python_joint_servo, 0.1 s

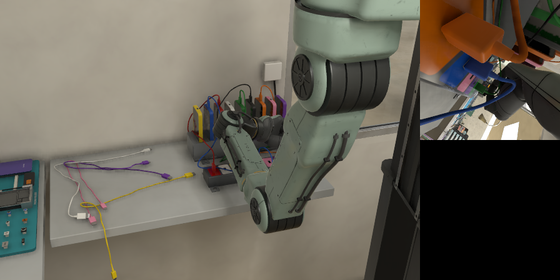R joints 75 21 81 -70 -83 -13, -20 -573 925, -94 21 -27, -17 -97 -16, 0, tips 23 50 130, 25 63 132, 8 54 75, -14 51 67. Torso joints 645. Camera 285 672 1612, -2 -88 -47, -100 2 -1
arm.servo_j([1.316, 0.362, 1.413, -1.216, -1.448, -0.224])
arm.gripper.move(0.000)
arm.move_thumb(0.023, 0.050, 0.130)
arm.move_index(0.025, 0.063, 0.132)
arm.move_middle(0.008, 0.054, 0.075)
arm.move_ring(-0.014, 0.051, 0.067)
torso.move(0.645)

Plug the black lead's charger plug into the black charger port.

arm.servo_j([1.317, 0.360, 1.405, -1.213, -1.446, -0.218])
arm.move_thumb(0.028, 0.076, 0.111)
arm.move_index(0.031, 0.038, 0.112)
arm.move_ring(-0.014, 0.052, 0.067)
